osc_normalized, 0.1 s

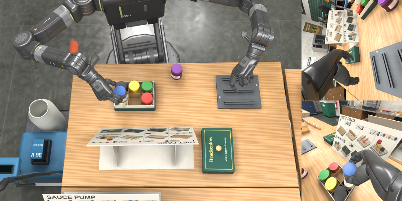R 506 -125 180, -11 52 -85, 98 21 0, 44, tips 15 15 124, 24 74 125, 7 74 125, -10 42 56, -22 42 51. L 560 399 170, 46 16 -87, -34 94 -1, 60, tips 15 -9 124, 24 -84 126, 6 -84 125, -10 -40 66, -21 -39 59. Base. Camera 1119 -21 1530, -38 1 -93, 16 99 -5

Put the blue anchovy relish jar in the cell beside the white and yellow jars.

[-0.006, 0.082, -0.036, 0.005, 0.000, 0.087, 0.40, 0.000, 0.000, 0.000, 0.000, 0.000, 0.000, 0.000, 0.000, 0.000, 0.000, 0.000, 0.000, 0.000, 0.000, 0.000, 0.000, 0.000, 0.000, 0.000, 0.000, 0.000, -0.24, 0.000, 0.000, 0.000, 0.000, 0.000, 0.000, 0.000, 0.000, 0.000, 0.000, 0.000, 0.000, 0.000, 0.000, 0.000, 0.000, 0.000, 0.000]
